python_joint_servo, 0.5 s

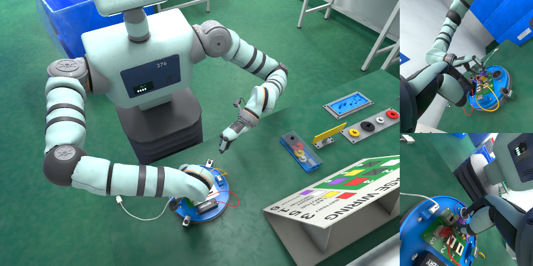R joints 99 33 -93 84 -78 97 27, 414 -14 65, -1 14 -99, -100 -3 1, 13, tips 12 22 104, 13 58 106, 5 37 62. L joints 23 54 -14 135 -117 64 145, 391 114 124, 13 -39 -91, -32 85 -41, 0, tips 18 -37 68, 15 -39 104, 5 -37 63. Torso joints 189. Base. Camera 774 -98 771, -59 22 -78, 42 91 -6
right.servo_j([1.724, 0.569, -1.617, 1.460, -1.355, 1.695, 0.473])
right.gripper.move(0.013)
right.move_thumb(0.012, 0.022, 0.104)
right.move_index(0.013, 0.058, 0.106)
right.move_middle(0.005, 0.037, 0.062)
left.servo_j([0.404, 0.934, -0.244, 2.348, -2.041, 1.120, 2.523])
left.gripper.move(0.000)
left.move_thumb(0.018, -0.037, 0.068)
left.move_index(0.015, -0.039, 0.104)
left.move_middle(0.005, -0.037, 0.063)
torso.move(0.189)
base.move(0.000, 0.000, 0.000)

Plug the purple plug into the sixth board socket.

right.servo_j([1.858, 0.277, -1.819, 1.185, -1.434, 1.984, 0.520])
right.gripper.move(0.014)
left.servo_j([0.406, 0.934, -0.245, 2.348, -2.043, 1.121, 2.524])
left.move_index(0.015, -0.040, 0.105)
